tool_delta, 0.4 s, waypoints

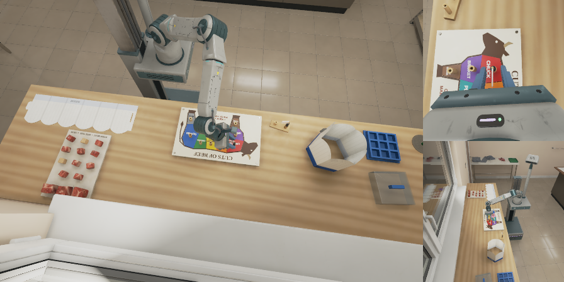R 100 893 314, 57 82 -3, -5 -1 -100, 32. Base. Camera 1827, 0 94 34, 100 0 0

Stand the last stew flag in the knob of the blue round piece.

R525488455501500500500 B500500500
